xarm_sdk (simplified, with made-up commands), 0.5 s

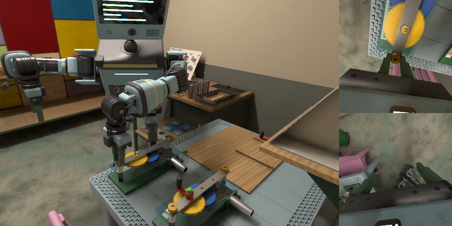R 393 -388 932, 1 0 -100, -81 -58 -1, 110. L 608 -23 836, 0 0 -100, 76 65 -1, 25. Base. Camera 1263 96 1308, -91 9 -40, 9 100 2
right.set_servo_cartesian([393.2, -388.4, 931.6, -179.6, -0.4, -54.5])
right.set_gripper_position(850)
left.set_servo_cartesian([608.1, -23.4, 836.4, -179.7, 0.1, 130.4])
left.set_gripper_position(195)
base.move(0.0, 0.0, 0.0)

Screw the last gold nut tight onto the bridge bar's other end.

right.set_servo_cartesian([393.4, -388.5, 931.5, -179.6, -0.4, -54.5])
left.set_servo_cartesian([607.8, -23.5, 835.3, -180.1, 0.4, 63.0])
left.set_gripper_position(133)
base.move(-0.1, 0.1, 0.0)
